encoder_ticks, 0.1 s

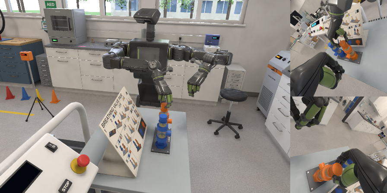R joints 88 -1 -87 79 -118 65 -135, 504 170 203, 1 -1 -100, 77 64 0, 34, tips 14 22 124, 23 72 125, 6 72 125, -10 43 56, -22 42 51. L joints 79 84 -69 116 98 -63 -9, 420 318 243, -1 1 -100, -76 65 1, 0, tips 14 -43 118, 25 -48 125, 4 -49 125, -10 -44 54, -22 -43 49. Torso joints 460. Base. Camera 1455 216 692, -89 -15 -43, -18 98 3
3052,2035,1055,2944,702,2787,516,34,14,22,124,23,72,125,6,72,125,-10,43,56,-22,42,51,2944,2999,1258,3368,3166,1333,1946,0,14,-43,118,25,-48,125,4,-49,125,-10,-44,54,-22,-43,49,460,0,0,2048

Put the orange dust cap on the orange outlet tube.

3045,2037,1052,2944,698,2779,517,20,16,39,120,23,63,124,5,63,122,-11,42,56,-21,41,51,2944,3000,1258,3368,3167,1334,1944,0,15,-38,120,25,-50,126,4,-50,125,-10,-42,57,-21,-41,52,460,0,0,2048
